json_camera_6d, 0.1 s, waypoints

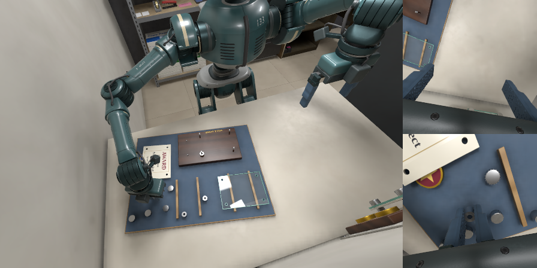R -167 224 649, 8 59 81, 99 5 -13, 15. L 331 -101 486, 8 58 81, 96 -26 9, 110. Base. Camera 685, -8 -58 -81
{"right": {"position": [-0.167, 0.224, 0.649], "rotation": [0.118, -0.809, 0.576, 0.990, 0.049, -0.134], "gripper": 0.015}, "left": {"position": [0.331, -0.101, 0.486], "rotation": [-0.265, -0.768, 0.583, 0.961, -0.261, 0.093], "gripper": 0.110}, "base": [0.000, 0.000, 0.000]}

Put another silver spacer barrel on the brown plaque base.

{"right": {"position": [-0.139, 0.173, 0.658], "rotation": [0.116, -0.814, 0.570, 0.990, 0.048, -0.134], "gripper": 0.000}, "left": {"position": [0.331, -0.101, 0.486], "rotation": [-0.265, -0.768, 0.583, 0.961, -0.261, 0.093], "gripper": 0.110}, "base": [0.000, 0.000, -0.001]}
